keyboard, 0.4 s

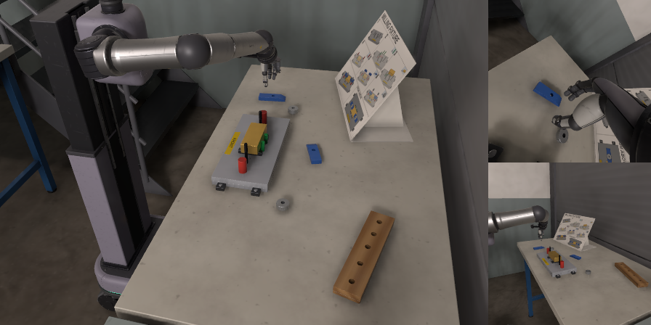R 58 712 1380, 0 100 0, 39 0 92, 42, tips 13 12 104, 20 66 106, 5 67 106, -8 34 55. Base. Camera 1700, -2 61 79, 100 4 0

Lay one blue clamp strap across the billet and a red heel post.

> d8 f43 w41 q9 x1
